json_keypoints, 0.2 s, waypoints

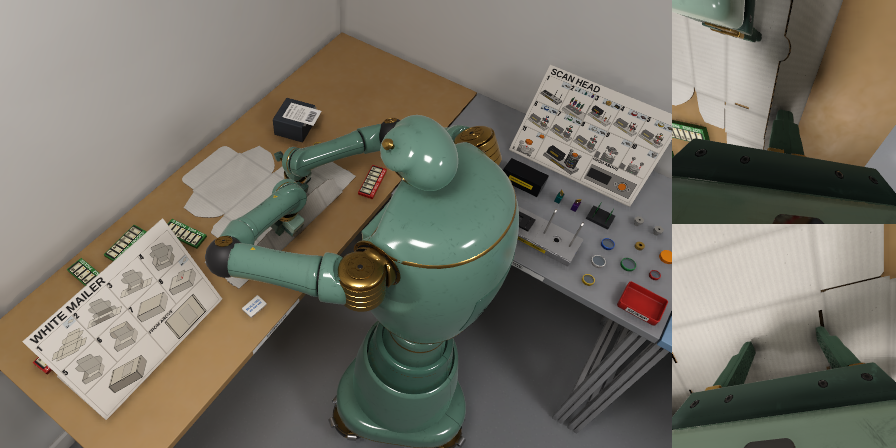R 530 -43 877, 21 0 -98, 0 -100 0, 86. L 450 93 923, 26 0 -97, -97 0 -26, 0. Base. Camera -291 766 2301, 37 -46 -81, -78 -62 0
{"right": {"points": [504.8, -42.8, 993.8, 530.4, 10.0, 876.6, 530.1, -95.8, 876.5]}, "left": {"points": [419.2, 93.4, 1038.9, 440.7, 93.3, 920.5, 460.0, 93.3, 925.7]}, "base": [0.0, 0.0, 0.000]}

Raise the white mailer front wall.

{"right": {"points": [505.0, -44.2, 985.6, 528.9, 8.9, 868.1, 529.8, -96.9, 868.2]}, "left": {"points": [444.4, 93.6, 1024.9, 460.6, 93.3, 905.6, 480.2, 93.3, 909.9]}, "base": [0.1, -0.1, 0.000]}
